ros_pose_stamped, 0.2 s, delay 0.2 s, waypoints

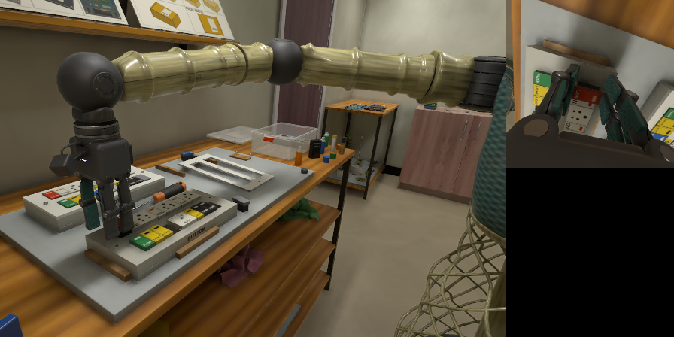R 951 -122 863, -1 0 -100, 68 -73 0, 41. Base. Camera 841 389 1138, -26 -91 -34, -97 25 5
pose: {position: {x: 0.9515, y: -0.1215, z: 0.8625}, orientation: {x: 0.930, y: 0.367, z: -0.004, w: 0.001}}
gripper: {position: 0.0406}
base: {forward: 0.0000, left: 0.0000, turn_left: 0.000}

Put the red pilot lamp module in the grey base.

pose: {position: {x: 0.9506, y: -0.1219, z: 0.8400}, orientation: {x: 0.930, y: 0.368, z: -0.004, w: 0.000}}
gripper: {position: 0.0316}
base: {forward: 0.0002, left: 0.0000, turn_left: 0.001}
